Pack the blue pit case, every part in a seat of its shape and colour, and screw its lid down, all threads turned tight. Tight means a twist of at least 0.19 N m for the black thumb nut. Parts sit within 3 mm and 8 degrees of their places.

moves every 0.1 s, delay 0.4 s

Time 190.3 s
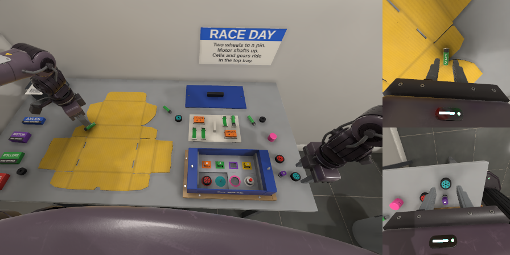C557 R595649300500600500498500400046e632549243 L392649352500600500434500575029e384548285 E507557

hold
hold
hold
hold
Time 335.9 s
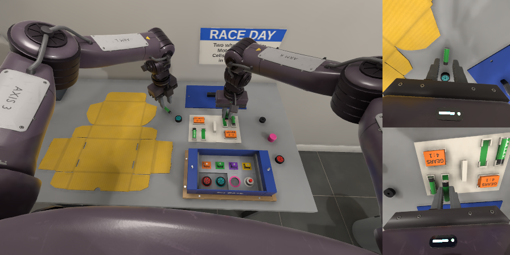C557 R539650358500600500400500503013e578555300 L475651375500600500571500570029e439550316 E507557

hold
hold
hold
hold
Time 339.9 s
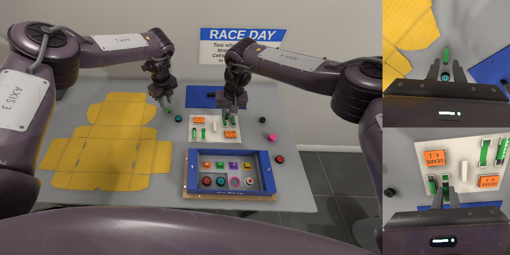C557 R539650358500600500400500503013e578555300 L475651375500600500571500570029e439550316 E507557

hold
hold
hold
hold
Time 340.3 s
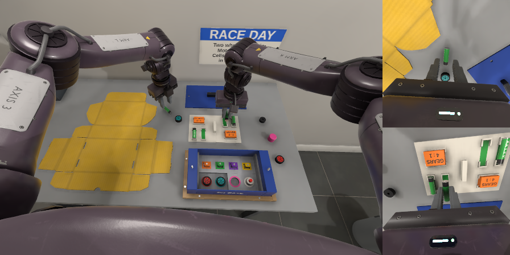C557 R539650358500600500400500503013e578555300 L475651375500600500571500570029e439550316 E507557

hold
hold
hold
hold
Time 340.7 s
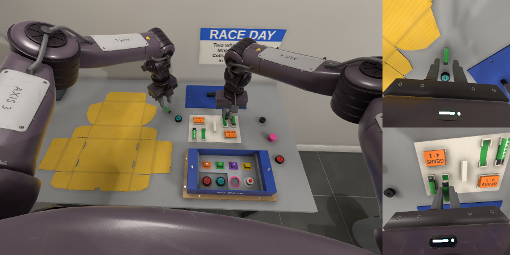C557 R539650358500600500400500503013e578555300 L475651375500600500571500570029e439550316 E507557

hold
hold
hold
hold
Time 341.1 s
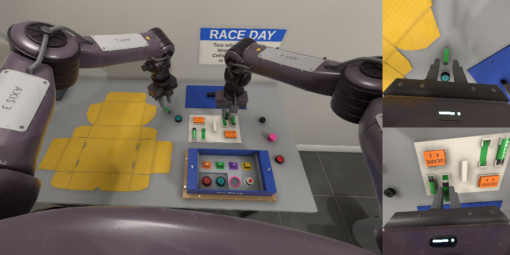C557 R539650358500600500400500503013e578555300 L475651375500600500571500570029e439550316 E507557

hold
hold
hold
hold
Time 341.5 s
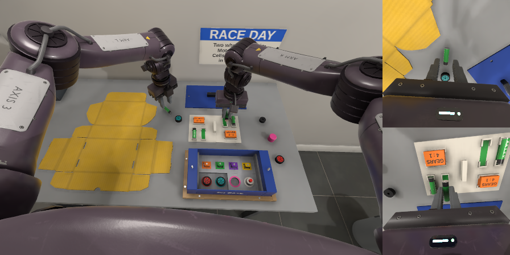C557 R539650358500600500400500503013e578555300 L475651375500600500571500570029e439550316 E507557

hold
hold
hold
hold
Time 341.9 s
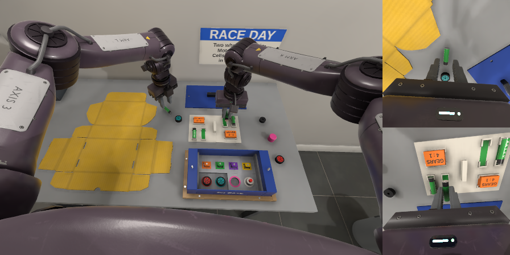C557 R539650358500600500400500503013e578555300 L475651375500600500571500570029e439550316 E507557

hold
hold
hold
hold
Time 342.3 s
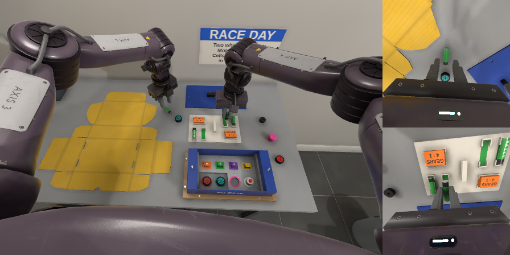C557 R539650358500600500400500503013e578555300 L475651375500600500571500570029e439550316 E507557

hold
hold
hold
hold
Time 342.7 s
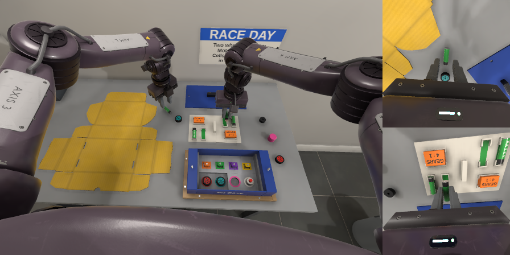C557 R539650358500600500400500503013e578555300 L475651375500600500571500570029e439550316 E507557

hold
hold
hold
hold
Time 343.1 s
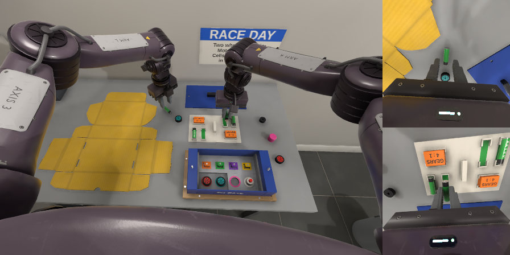C557 R539650358500600500400500503013e578555300 L475651375500600500571500570029e439550316 E507557

hold
hold
hold
hold
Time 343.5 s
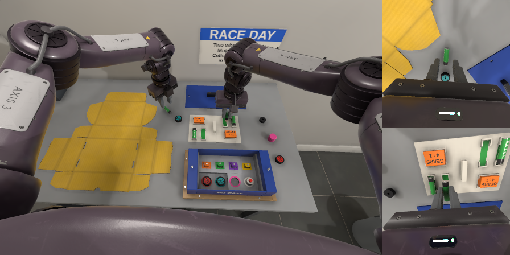C557 R539650358500600500400500503013e578555300 L475651375500600500571500570029e439550316 E507557

hold
hold
hold
hold
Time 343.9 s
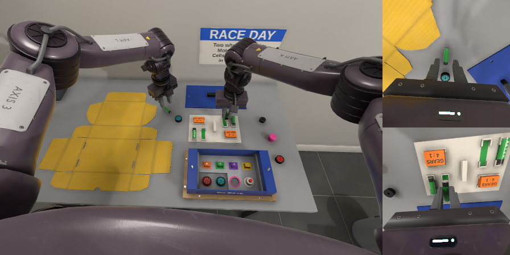C557 R539650358500600500400500503013e578555300 L475651375500600500571500570029e439550316 E507557

hold
hold
hold
hold
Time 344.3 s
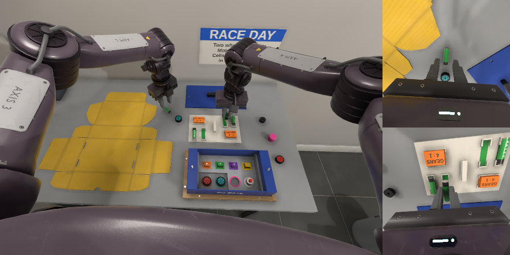C557 R539650358500600500400500503013e578555300 L475651375500600500571500570029e439550316 E507557

hold
hold
hold
hold
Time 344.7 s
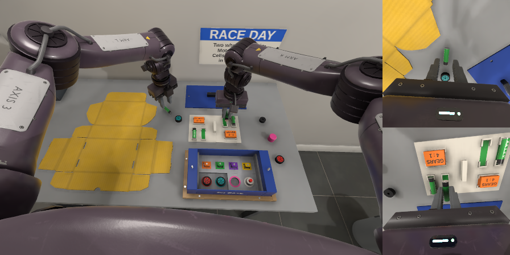C557 R539650358500600500400500503013e578555300 L475651375500600500571500570029e439550316 E507557

hold
hold
hold
hold
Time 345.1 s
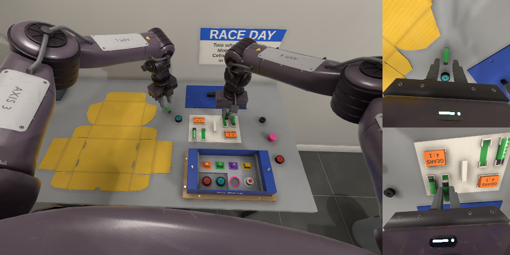C557 R539650358500600500400500503013e578555300 L475651375500600500571500570029e439550316 E507557

hold
hold
hold
hold
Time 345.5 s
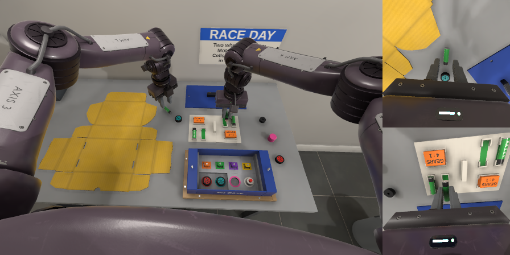C557 R539650358500600500400500503013e578555300 L475651375500600500571500570029e439550316 E507557

hold
hold
hold
R501505498 L501504498
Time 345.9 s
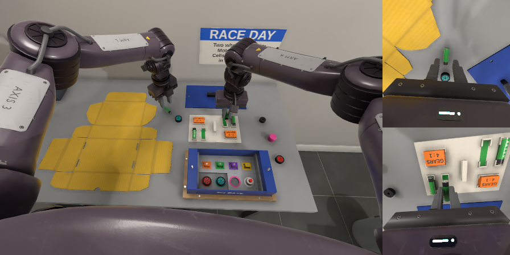C557 R539650358500600500400500503013e578555300 L475651375500600500571500570029e439550316 E507557

R501511499 L501511498
R501515499 L500518497
R500516499 L500521498
R500513498 L500517498
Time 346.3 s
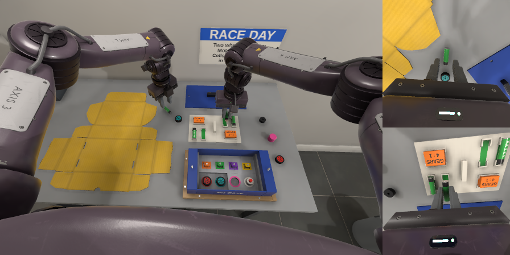C557 R539650359500600500400500503013e578556300 L475651375500600500571500570029e439550316 E507557

R501508498 L500510498
R501505498 L500504498
R500504498
hold
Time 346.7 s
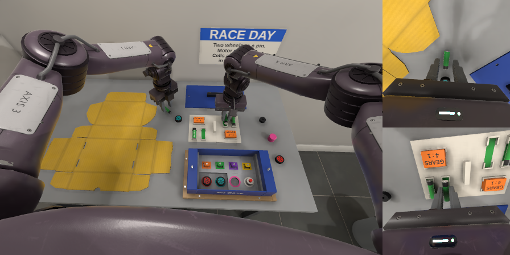C557 R539657359500600500400500503013e576559300 L475659375500600500571500570029e442556316 E507557

hold
hold
hold
hold
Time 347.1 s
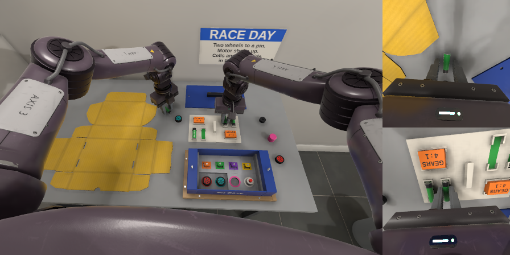C557 R540660358500600500400500503013e576561300 L475661375500600500571500570029e442556316 E507557

L501498498
hold
hold
hold
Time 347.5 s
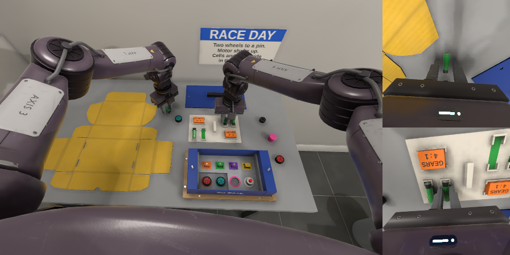C557 R540660359500600500400500503013e576561300 L475661375500600500571500570029e442556316 E507557

hold
hold
hold
hold
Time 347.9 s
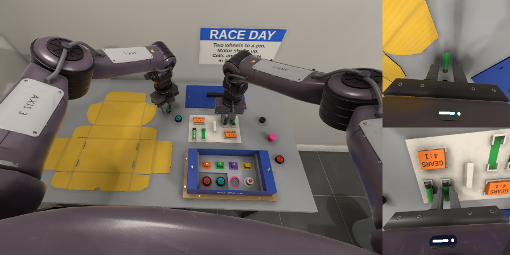C557 R540660359500600500400500503013e576561300 L476661375500600500571500570029e442556316 E507557

hold
hold
hold
hold
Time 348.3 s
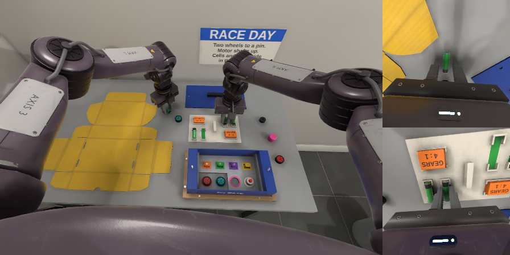C557 R540660359500600500400500503013e576561300 L476661375500600500571500570029e442556316 E507557

hold
hold
hold
hold
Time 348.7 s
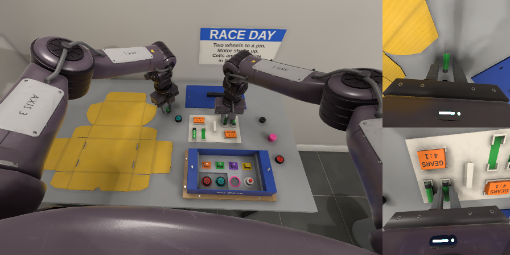C557 R540660359500600500400500503013e576561300 L476661375500600500571500570029e442556316 E507557

hold
hold
hold
hold
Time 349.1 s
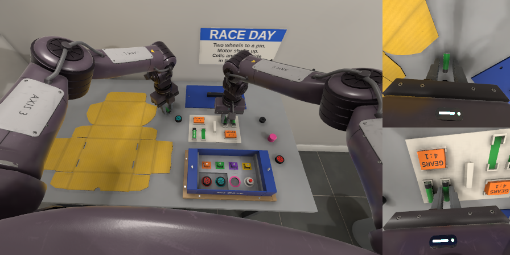C557 R540660359500600500400500503013e576561300 L476661375500600500571500570029e442556316 E507557

hold
hold
hold
hold
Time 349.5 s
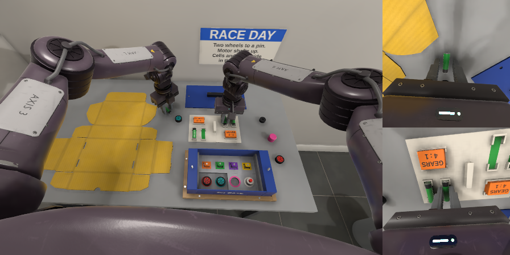C557 R540660359500600500400500503013e576561300 L476661375500600500571500570029e442556316 E507557

hold
hold
hold
hold
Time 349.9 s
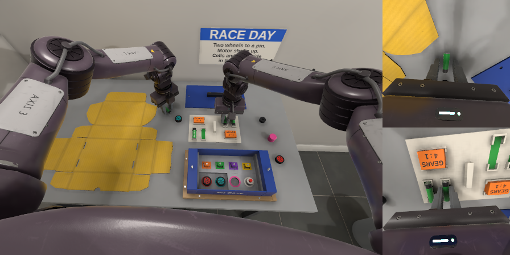C557 R540660359500600500400500503013e576561300 L476661375500600500571500570029e442556316 E507557

hold
hold
hold
hold
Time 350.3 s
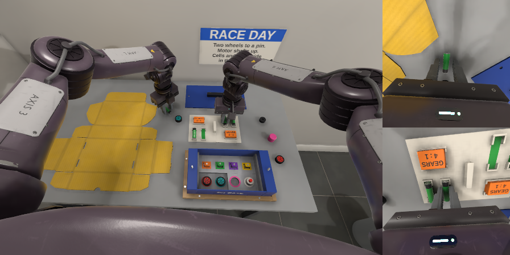C557 R540660359500600500400500503013e576561300 L476661375500600500571500570029e442556316 E507557

hold
hold
hold
hold
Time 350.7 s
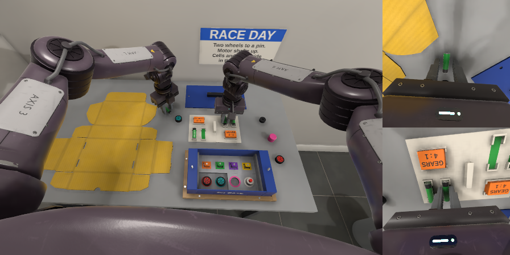C557 R540660359500600500400500503013e576561300 L476661375500600500571500570029e442556316 E507557

hold
hold
hold
hold
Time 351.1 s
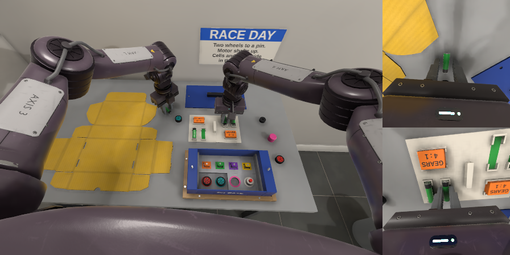C557 R540660359500600500400500503013e576561300 L476661375500600500571500570029e442556316 E507557

hold
hold
hold
hold
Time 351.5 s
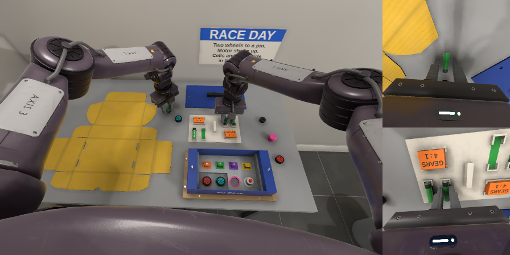C557 R540660359500600500400500503013e576561300 L476661375500600500571500570029e442556316 E507557

hold
R500499498500501499510 L500499498500499500471
R500499498500501499509
R500500499500500500500 L500499498500500500500
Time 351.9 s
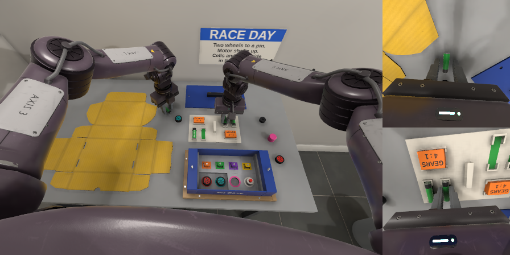C557 R540660359500600500400500503013e576561300 L476661375500600500571500570029e442556316 E507557

hold
R501499498
hold
hold
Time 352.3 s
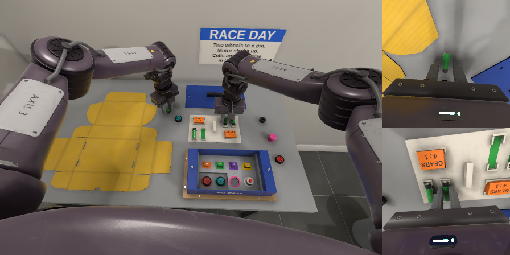C557 R539660359500600500400500504013e575561301 L476661375500600500570500571029e442556316 E507557

R500495498 L499497498
R500488498 L499493498
R506480493500495500500 L503485496500503500500
R515472485500488500524 L507479492500507500500
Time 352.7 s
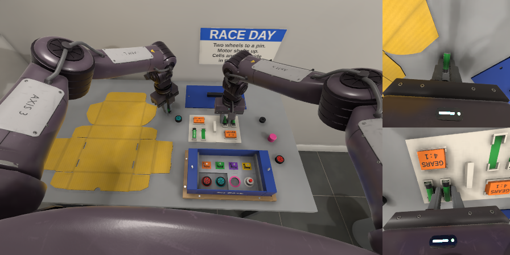C557 R540660359500600500400500503022e575561300 L476661374500600500571500571013e442556316 E507557

R525470477500483500500 L515477486500512500500e502481499
R532475470500480500500 L524480479500515500500
R536481465500479500500 L530485474500517501500
R538484464500479500500e540484475 L531490474500518500500
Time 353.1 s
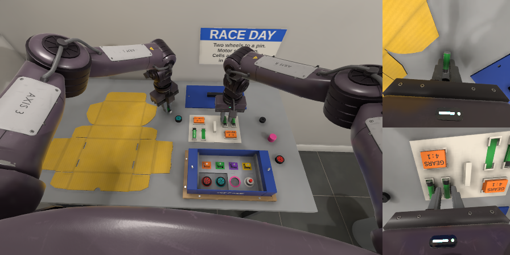C557 R541654357500600500400500498022e583556299 L477657374500600500573500568013e440552316 E507557

R538488464499479500500e538485472 L532493474499518500500
R537491464499479500500 L532495473500517500500
R538495464499479500500 L532497472500517500500
R538498464500479500500 L532498473500518499500
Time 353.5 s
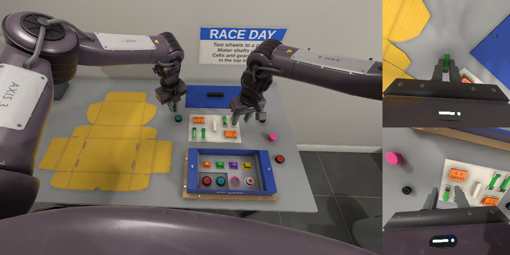C557 R558642342500600501407501464046e603547289 L489648364500600500589500546013e442545316 E507557

R537504464500479500500 L531500474500517500500
R536510466500479499500 L529502476500516500500
R528517473499482499500e515503476 L524503480500514500500
R516520483499486500500 L516504485500510499500
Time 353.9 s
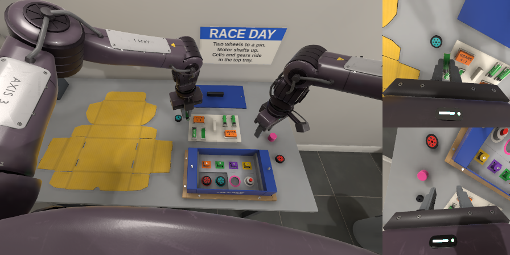C557 R574640326500600500423500436046e619543273 L503646352500600500598500521013e447542316 E507557

R507517492500491500500 L508504491500506499500
R502510496500495499500 L503504496
R500504499 L501501498500501500500
hold
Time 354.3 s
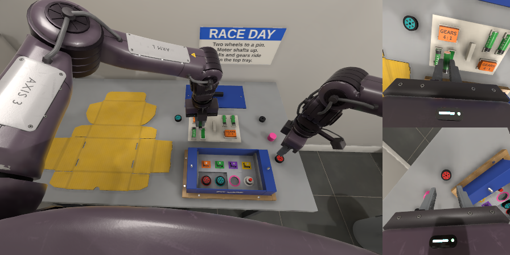C557 R584646317499600500444500417046e624544264 L512647345500600500600500501013e452541317 E507557

R499499499500500500500
hold
hold
R499499499
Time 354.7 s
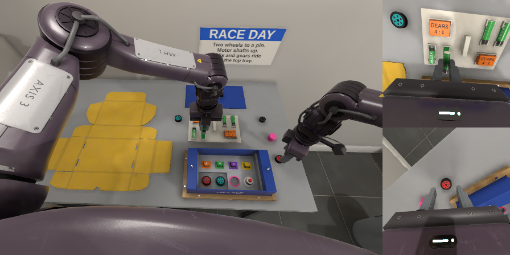C557 R587650315500600500447500415046e626547261 L515650343500600500600500497013e456543316 E507557

hold
L498500500
hold
L498500499
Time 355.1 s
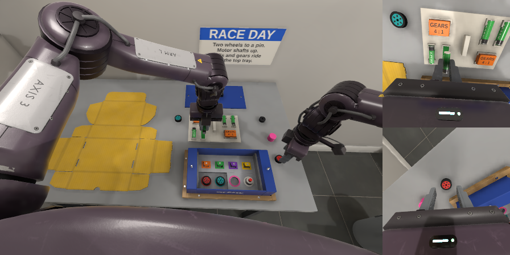C557 R585649317500600500448500415046e624546264 L513649344500600500600500498013e453542317 E507557

hold
hold
hold
hold
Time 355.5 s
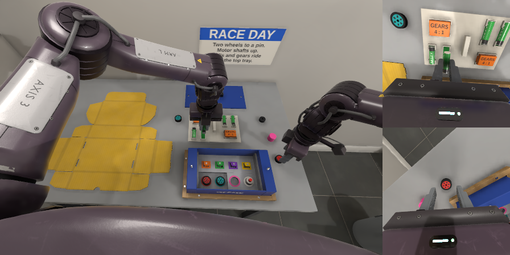C557 R587650315500600500447500415046e626547261 L515650343500600500600500497013e456543316 E507557

hold
hold
hold
hold
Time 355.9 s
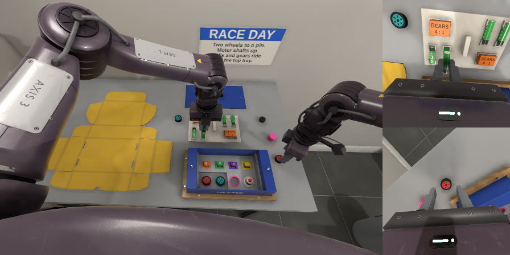C557 R587650315500600500447500415046e626547261 L515650343500600500600500497013e455543316 E507557

hold
hold
hold
hold
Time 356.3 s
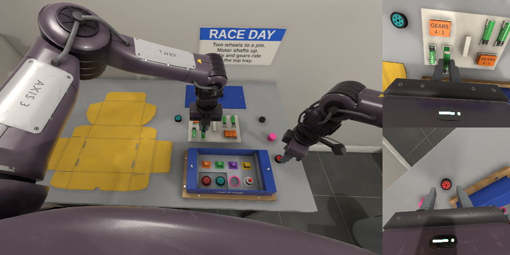C557 R587650315500600500447500415046e626547261 L515650343500600500600500497013e455543316 E507557

hold
hold
hold
hold
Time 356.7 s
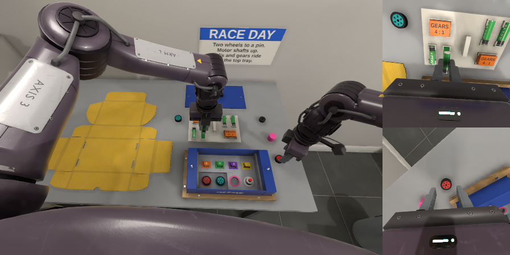C557 R587650315500600500447500415046e626547261 L515650343500600500600500497013e455543316 E507557

hold
hold
hold
hold
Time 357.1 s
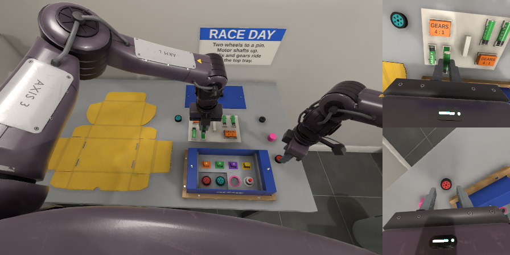C557 R587650315500600500447500415046e626547261 L515650343500600500600500497013e455543316 E507557

hold
hold
hold
hold
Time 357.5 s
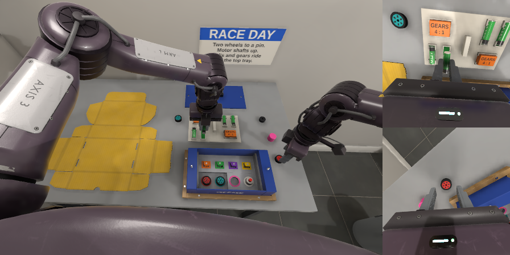C557 R587650315500600500447500415046e626547261 L515650343500600500600500497013e455543316 E507557

hold
hold
hold
hold
